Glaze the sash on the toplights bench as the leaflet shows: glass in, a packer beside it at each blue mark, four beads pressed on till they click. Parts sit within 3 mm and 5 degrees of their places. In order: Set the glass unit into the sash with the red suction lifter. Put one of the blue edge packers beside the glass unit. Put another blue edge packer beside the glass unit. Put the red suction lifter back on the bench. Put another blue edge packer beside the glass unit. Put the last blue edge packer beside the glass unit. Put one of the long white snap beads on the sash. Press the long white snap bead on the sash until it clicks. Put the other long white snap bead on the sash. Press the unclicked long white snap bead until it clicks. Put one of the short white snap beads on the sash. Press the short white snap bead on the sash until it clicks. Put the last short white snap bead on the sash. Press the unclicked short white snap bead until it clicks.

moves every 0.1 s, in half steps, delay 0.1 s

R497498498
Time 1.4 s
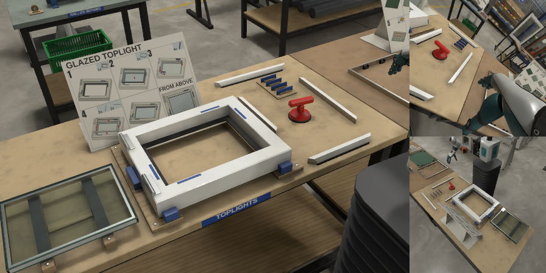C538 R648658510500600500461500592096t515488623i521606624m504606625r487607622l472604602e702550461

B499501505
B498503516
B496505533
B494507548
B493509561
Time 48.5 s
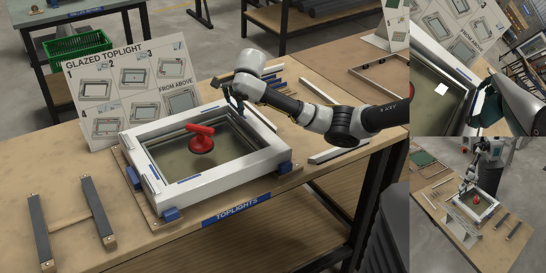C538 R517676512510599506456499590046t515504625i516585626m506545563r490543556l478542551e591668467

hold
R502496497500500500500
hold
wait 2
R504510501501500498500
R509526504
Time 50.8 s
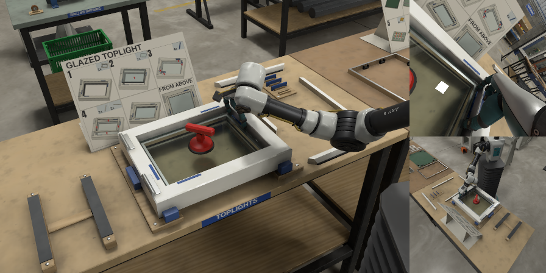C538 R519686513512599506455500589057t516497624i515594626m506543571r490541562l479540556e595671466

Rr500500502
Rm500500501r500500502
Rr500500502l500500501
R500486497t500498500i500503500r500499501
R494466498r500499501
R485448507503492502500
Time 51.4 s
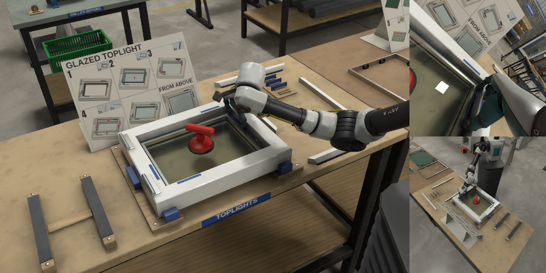C538 R519686513512599506455500589058t516496624i515595626m506544574r490541566l478539559e595671466

R480442522505480506500t500501500
R479446541506468509500
R481456552506464509500
R482468553506462509500
R485476550504462508500
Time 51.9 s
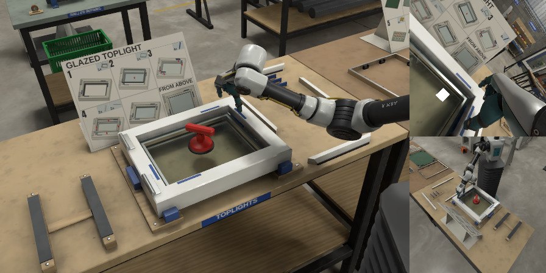C538 R514674520506599511440495580060t516496624i515597626m506544574r490540566l478539559e594664473

R490480546504460508500
R495486543505460506500
R498492538507460505500
R502496536508460503500
R505496531506460502500
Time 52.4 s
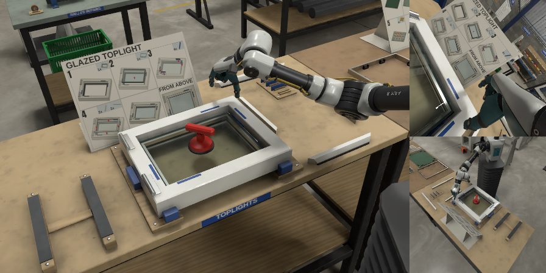C538 R511671532497599515417489555060t516496624i515597626m506544574r490540566l478539559e602656483

R509496528506460499500
R513496524506462499500
R518496520507462497500
R522498513505462496500
R526500511505460493500
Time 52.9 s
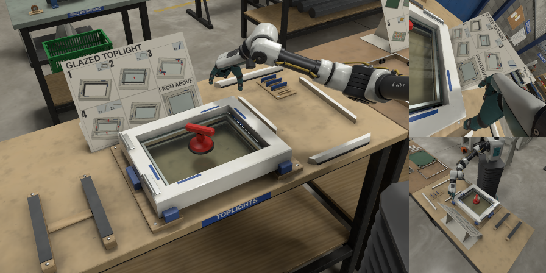C538 R512671539492598519404488524060t516496624i515597626m506544574r490540566l478539559e609648490

R529502508503460492500
R533506501502462490500
R537510496502462490500
R538514495502464490500
R535512495501468491500
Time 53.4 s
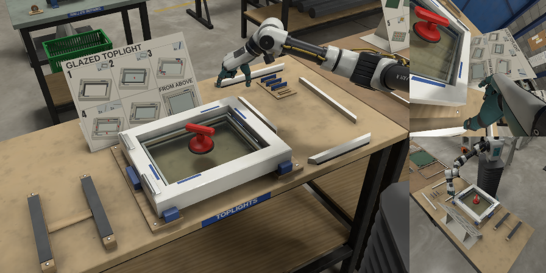C538 R519673541493598519401495491060t516496624i515597626m506544574r490540566l478539559e614640494

R528508495500474493500
R518504495501484496500
R511500495500492497500
hold
hold
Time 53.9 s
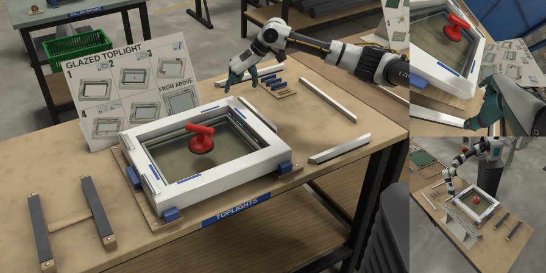C538 R525676541494598519404500472060t516496624i515597626m506544574r490540566l478539559e616637496

hold
hold
B498498501
B496496502
B492492503
B489489504
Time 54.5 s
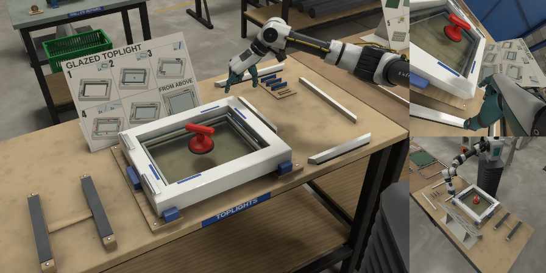C538 R525676541495598518404500471060t516496624i515597626m506544574r490540566l478539559e616637496

B485486505
B482483506
B480480508
B478477509
B475475509
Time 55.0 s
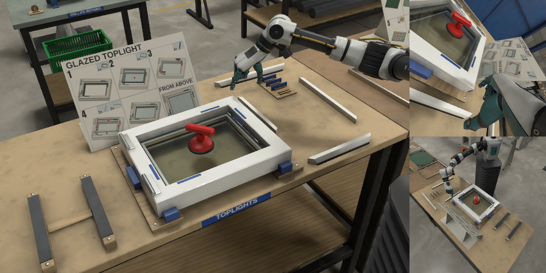C538 R530676546494598518405500470060t516496624i515597626m506544574r490540566l478539559e622637503

B472473510
B471472511
B470470511
B469469512
B468468512
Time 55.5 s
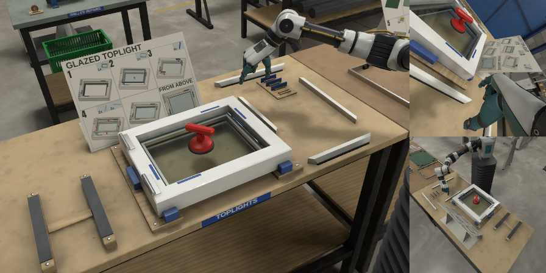C538 R539676556494598518406500466060t516496624i515597626m506544574r490540566l478539559e632637516

B467468513
B467467512
B467467512
B467468512
B468469512
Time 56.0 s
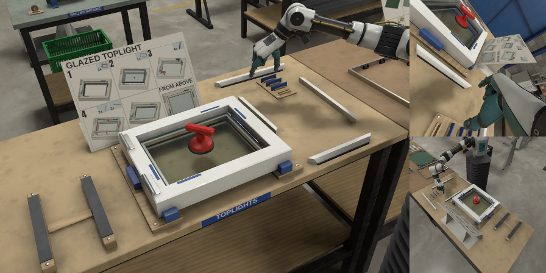C538 R549676567493598518407500462060t516496624i515597626m506544574r490540566l478539559e643637532

B470470512
B472472511
B473474510
B475476509
B478478508
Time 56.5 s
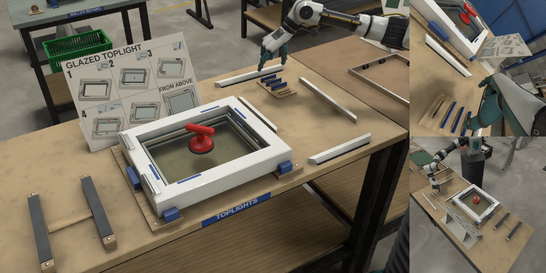C538 R557676578492598517409500458060t516496624i515597626m506544574r490540566l478539559e653637547

B481481507
B484484506
B487487505
B489490504
B493493503
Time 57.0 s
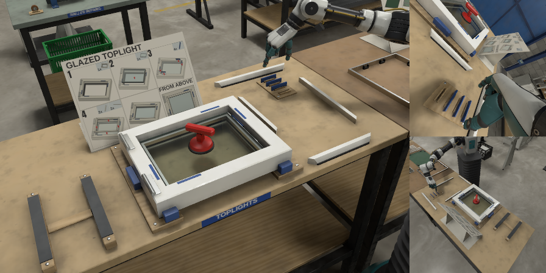C538 R562676585491598517410500456060t516496624i515597626m506544574r490540566l478539559e658637556

B496496502
hold
hold
hold
hold
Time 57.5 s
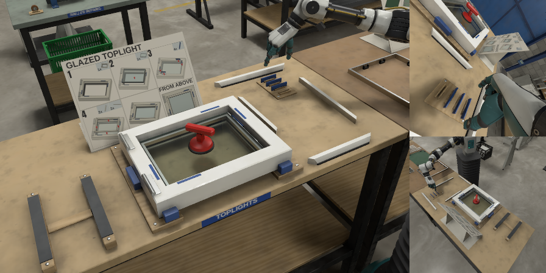C538 R563676587491598517410500455060t516496624i515597626m506544574r490540566l478539559e660637558

hold
hold
hold
hold
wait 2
R501518496
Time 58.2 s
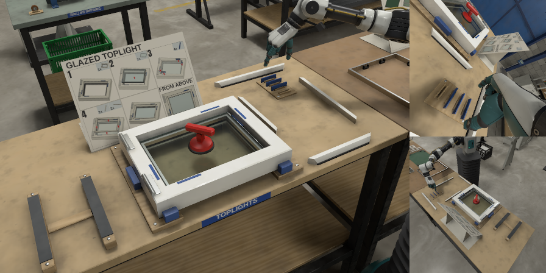C538 R563676587491598517410500456060t516496624i515597626m506544574r490540566l478539559e659637558

R499542494t499501500
R496564495t499506501i500495501m500500499r500500499l501501499
R495570497t500501500i500499500m501500500r500500501l501500500
R497564498t500504501i500496501m500500499r500500499
R500552500t500502499i500499499m500500501r500500501l500500501
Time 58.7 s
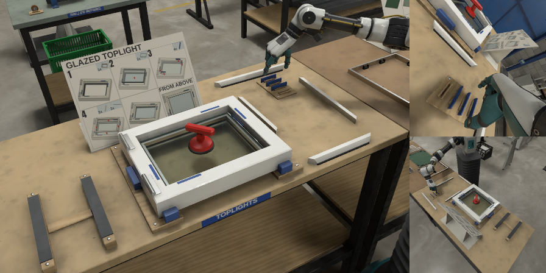C538 R562687586492598517410500456055t515499625i515594626m506544574r490540566l479539559e657643555

R502538501t500510499i500491499
R503528500t500509499i500492499
R501516498t500503500i500498500m500500499r500500499
Rt500507500i500493500m500500497r500500497l500500498
Rt500509500i500491500l501500497
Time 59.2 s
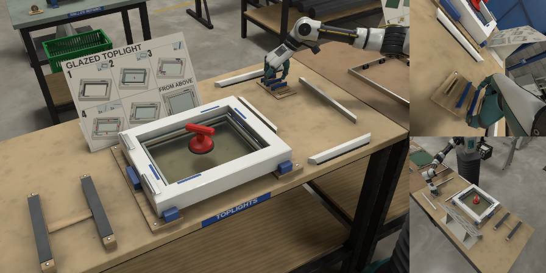C538 R561697587491598517410500455045t515506624i515588625m506544574r490540566l479539560e655648552

Ri500490500m500500497r500500497
Rt500510500m500500497r500500497l501501497
Rm500500497r500500497
Ri501491500m500500497r500500497l500500498
Ri501490500m500500497r500500497l500500498
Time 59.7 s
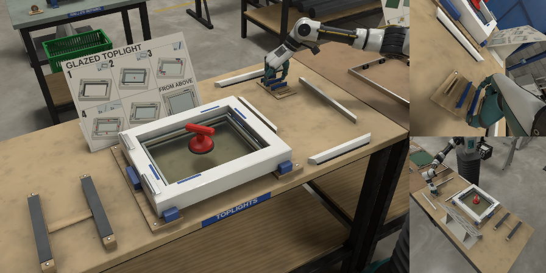C538 R561698587491598517410500456044t515507624i515587625m506544569r490540562l479540556e655648551

hold
R501486496m500500497r500501497l500501498
R500470493502500501500
R490454479503502507500m500500497l500501498
R475444456505504513500
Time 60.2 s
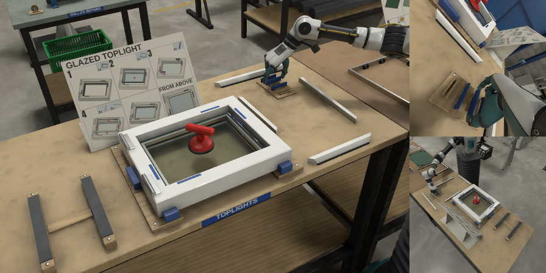C538 R561695586491598518410500456044t515507624i515587625m506544565r490541558l479541553e655647552

R462440432507508517500m500501498r500501499
R456440420510510517500
R453442416515512513500
R453444414520512509500r499501499l500501499
R456446416522512503500
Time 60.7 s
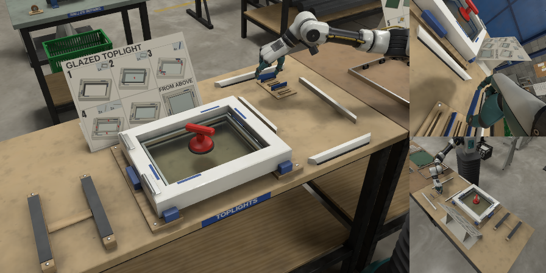C538 R550681570481594528408493462044t515507624i515587625m506545563r490542557l478541551e658650552

R460450421524512500500
R469456437522512496500
R478468451519510497500
R489478470512506496500
R498488486
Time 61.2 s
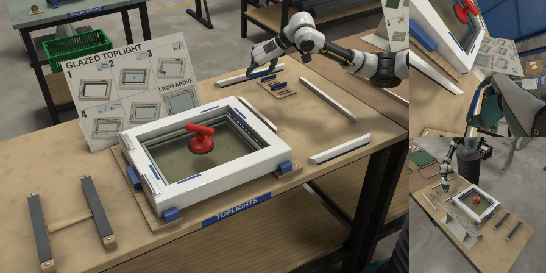C538 R542671555485588545405499470044t515507624i515587625m506545563r490542556l478542551e642662533

hold
hold
R504498498502500501500
R502498497
hold
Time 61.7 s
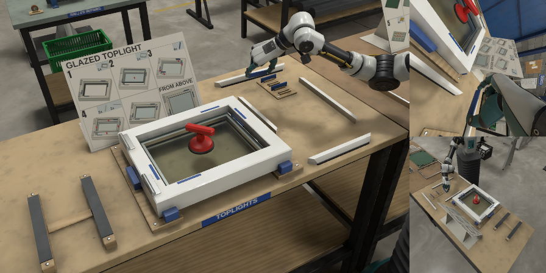C538 R542671554486587546404500471044t515507624i515587625m506545563r490542556l478542551e640663530

hold
B506501506
B516504516
B528507526
B536510534
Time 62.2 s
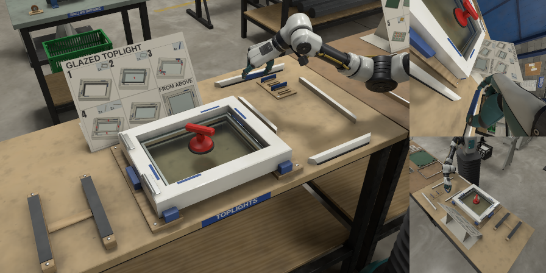C538 R536670549484587546405499468044t515507624i515587625m506545563r490542556l478542551e636664528

B539511538
B538511537
B533509532
B524507524
B513503513
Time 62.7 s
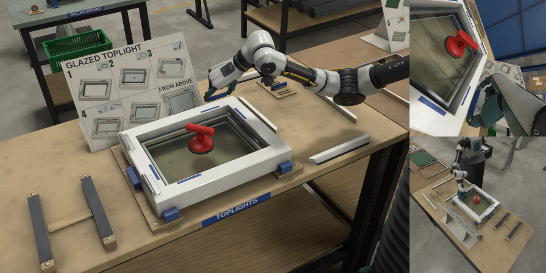C538 R504671519479587544410500456044t515507624i515587625m506545563r490542556l478542551e608664512

R509492504
hold
hold
hold
hold
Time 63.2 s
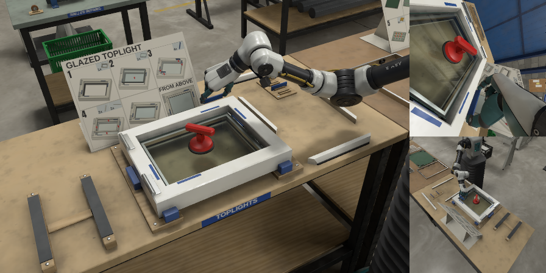C538 R502670517478587543411500455044t515507624i515587625m506545563r490542556l478542551e603663510

hold
hold
hold
hold
hold
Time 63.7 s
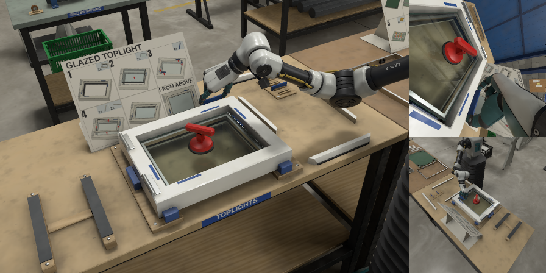C538 R501670517478587544411500455044t515507624i515587625m506545563r490542556l478542551e603663509

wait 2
R502496497
hold
R501506498502500501500
R501522498503500502500
R501540498505500503500
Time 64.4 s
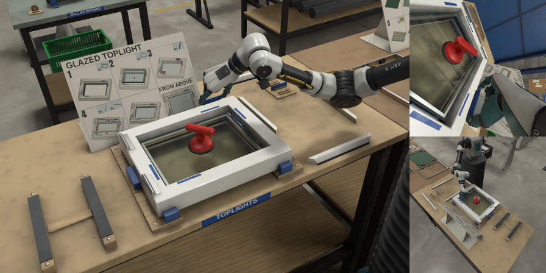C538 R501672517478587544411500455044t515507624i515587625m506545563r490542556l478542551e603664509

R500552497505502503500
R499554502505502503500
R498546503
R499534504
R500524503
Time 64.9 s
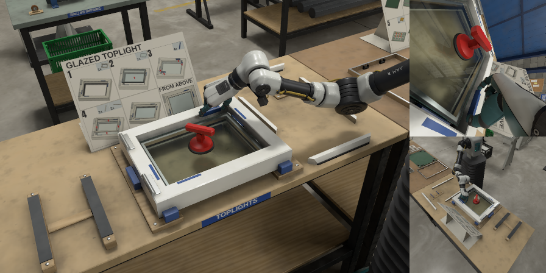C538 R500684517477585547410499456044t515507624i515587625m506545563r490542556l478542551e607669507

R502514501
Rt501509500i500491500r500501500
Rt501504500i500496500
Rt500499500i500501500r500499500
Rt500498500i500502500r500499500
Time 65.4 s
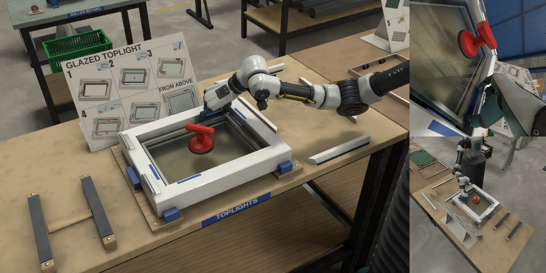C538 R500687518476585547410499456045t515507624i515588625m506545563r490543556l478542551e608670506

Rt500496500i500504500
Rt500493500i500507500m500499503r500499502l500499502
Ri500505500m500499506r500499504l500499503
Rt500496500r500499508l501498506
Rt500499500m500500506l501499503
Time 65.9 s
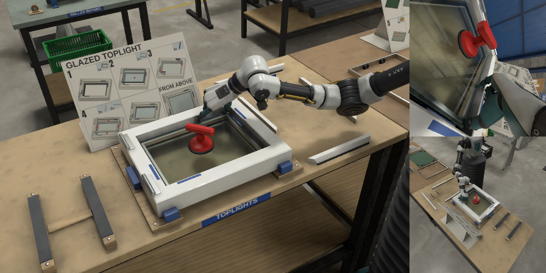C538 R500687518476585547410499456055t515499624i515595625m506544567r490541559l478541553e608670507

Rm500500506
Rr500500502l500500502
Rm500500503r500500502
hold
Rl500500502
hold
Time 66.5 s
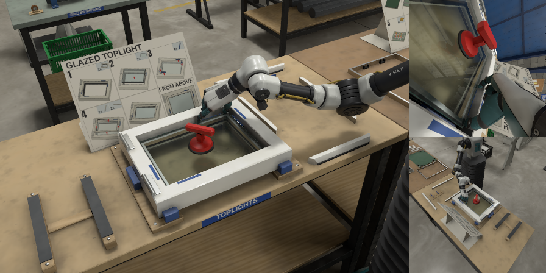C538 R500687518476585547410499456055t515499624i515595625m506544574r490540566l478540558e608670507

hold
hold
R501496498l501499501
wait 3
R503484495t500498500i500502500
R506472492
R508458489t500498500i500502500
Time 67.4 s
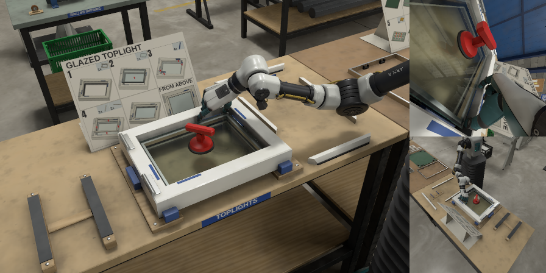C538 R500686518476585547410499456057t515498624i515596625m506544574r490540566l479539560e607670506

R510456490
R507460493500498500500
R505468496
R502480497
hold
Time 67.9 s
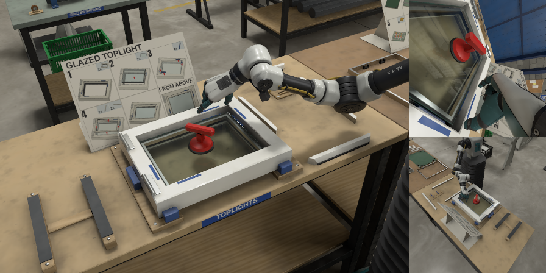C538 R501678516476585547411499455059t515497624i515597625m506544574r490540566l479539560e606668507

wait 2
Rm500500501
Rt500498500i502503500m499501512r500500504l500500501
Rt500495500i504506500m498514535r499501525l501497513
Rt500492499i505507499m498537547r497526550l499509538
Rt500493499i504505499m499557538r497553551l494540547
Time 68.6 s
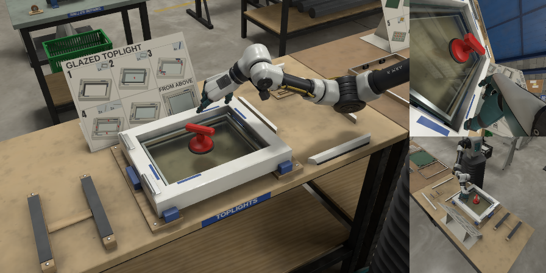C538 R501677516476585547411499455063t515494624i517600625m505544588r490539572l479538563e605667507

Rm500544518r498564530l491562531
Rm500526502r500540508l494553508
Rm500513499r501517498l498528495
Rr500508499l500512494
Rm500505500r500506499
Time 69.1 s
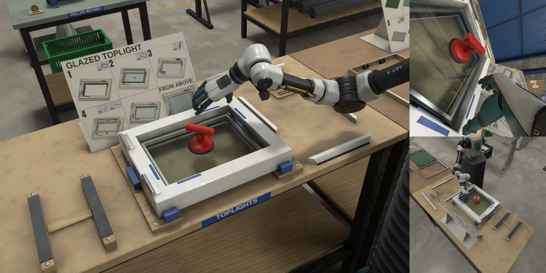C538 R501677516476585547411499455096t515488623i521605624m504602625r488601622l472598606e605667507

Rt500506501i500496501m500496500r500497500l500497502
R501482491496496499500t500517501i500484501m500488500r500489500l500489505
R500466483491488499500t500516501m500488500r500488500
R495442472486480495500t500513500i500488500m500488500r500489500l501491503
R494430464483476493500t500513500i500489500m500488500r500489500l501489501
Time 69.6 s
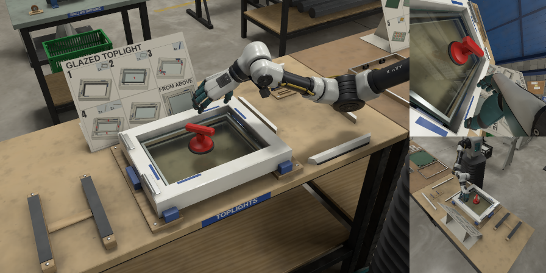C538 R501675514475586544412499452078t515501624i521592626m504596625r488596622l472592608e605666508

R492434455479472492500t500507500i500488500m500488500r500489500l500490500
R492452453480470491500t500507500m500488500r500489500l500497500
R492472453481466492500t500504500m500495500r500495500l500498500
R490486452484466491500m500495500r500495500l500499500
R491494450484466491500t500499500m500499500
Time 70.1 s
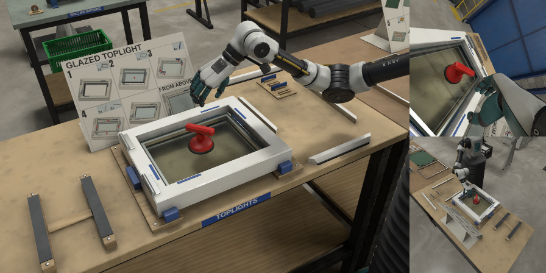C538 R498663504473593523426495433051t515513624i521578625m504580625r488581622l473582610e596657508

R489494449487468491500t500504500i500497500m500498500
R489494446488466489500t500501500i500499500
R487496445491466489500t500506500i500497500m500498500
R489496446494468488500t500501500i500501500m500499500
R490496452494470488500
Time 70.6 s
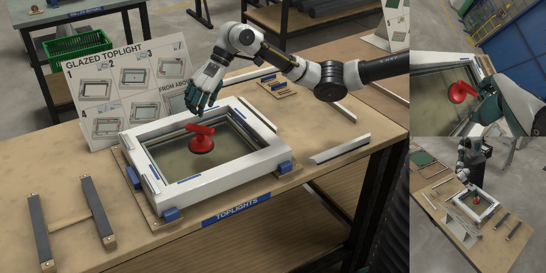C538 R495663490478597506448493415046t515516624i521576625m504578625r488578622l472580609e587650500

R493494461495476489500t500498500
R498494472497482493500
R500494483500490497500t500499500
R501496491
R502496497500498500500
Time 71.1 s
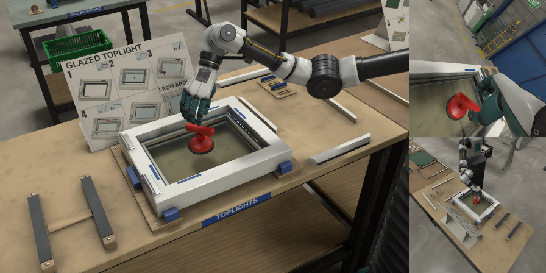C538 R493663482484599499464493407046t515516624i521577625m504577625r488578622l472580609e580641491

R504496498
hold
hold
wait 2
R504510498t500505500i500495500m500495500r500495500l500496500
R504526498
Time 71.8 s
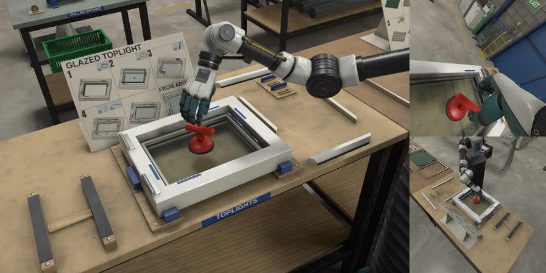C538 R493663481485599498465493407046t515516624i521577625m504577625r488578622l472580609e580640490

R501540498t500501500i500499500m500499500r500495500l500496500
R500544497t501510498i500495499m500498499r500494500l500494500
R501538498t500504500i500495500m500495500l500496500
R501528498i500495500m500495500r500494500l500496500
Rt499501501i500497501m500496501r500494500l500495500
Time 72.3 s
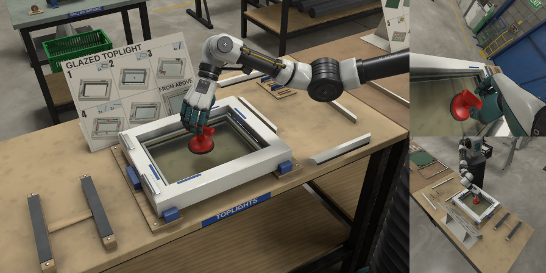C538 R492672481485599498465493407031t516525623i521570625m504572625r488570622l472572609e581644490

R504502498t500503500i500496500m500495500r500494500l500495500
Rt500504500i500495500m500495500r500494500l500495500
Rt500504500i500494500m500494500r500494500l500494500
Rt500504500i500495500m500495500r500499499l500494500
Rt500504500i501500500m500495500r500500499l500494500
